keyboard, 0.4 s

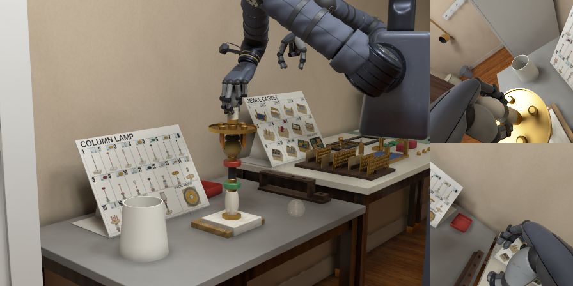R 259 87 1870, 0 100 0, -76 0 65, 50, tips 15 14 124, 24 79 125, 6 79 125, -10 40 67, -21 39 60. L 54 201 1599, 0 100 0, 54 0 84, 29, tips 15 -24 124, 24 -70 126, 6 -68 126, -10 -43 56, -22 -42 51. Base. Camera 560, 0 19 98, 100 0 0

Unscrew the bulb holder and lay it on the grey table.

L> a1 w1 e44 z6 index 0 -1 0 middle 0 -4 -1 ring 0 2 5 little 0 2 5
